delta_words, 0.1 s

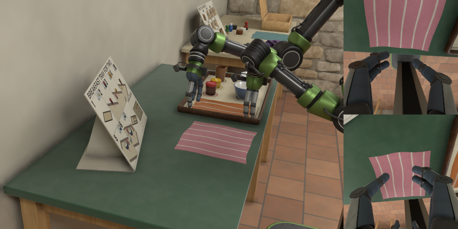R 99 551 1366, 0 100 0, 35 0 94, 48, tips 0 -33 145, 12 32 146, -12 32 146. L 305 551 1289, 0 100 0, 35 0 94, 49, tips 0 33 145, 12 -32 146, -12 -32 146. Base. Camera 696, 1 41 91, 100 -4 0

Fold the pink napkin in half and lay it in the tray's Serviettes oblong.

R left 2 down 20 tipaway 0t500500500i500500500m500500500 L left 2 down 20 near 1 tipaway 0t500500500i500500500m500500500
